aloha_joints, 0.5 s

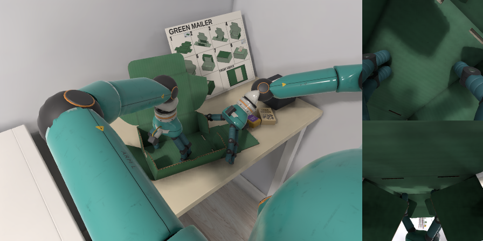R joints 63 81 -54 109 -58 37 30, 487 -166 18, 16 76 -63, -98 21 0, 126, tips 0 -102 125, 12 103 128, -12 103 129. L joints 124 31 -101 80 -73 64 90, 528 -38 20, 0 -7 -100, 94 34 -2, 83, tips 0 51 146, 12 -50 147, -12 -50 146. Torso joints 386. Base. Camera 62 297 617, 60 -49 -64, -62 -78 2
[2.163, 0.549, -1.767, 1.391, -1.276, 1.119, 1.564, 0.66, 0.000, 0.051, 0.146, 0.012, -0.050, 0.147, -0.012, -0.050, 0.146, 1.108, 1.422, -0.943, 1.911, -1.005, 0.649, 0.516, 1.00, 0.000, -0.102, 0.125, 0.012, 0.103, 0.128, -0.012, 0.103, 0.129, 0.386, 0.000, 0.000, 0.000]

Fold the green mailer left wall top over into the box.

[2.137, 0.542, -1.762, 1.361, -1.259, 1.120, 1.525, 0.68, 0.000, 0.053, 0.146, 0.012, -0.050, 0.147, -0.012, -0.050, 0.147, 1.121, 1.412, -0.950, 1.907, -1.018, 0.649, 0.534, 1.00, 0.000, -0.100, 0.127, 0.012, 0.100, 0.130, -0.012, 0.100, 0.130, 0.386, 0.000, 0.000, 0.000]
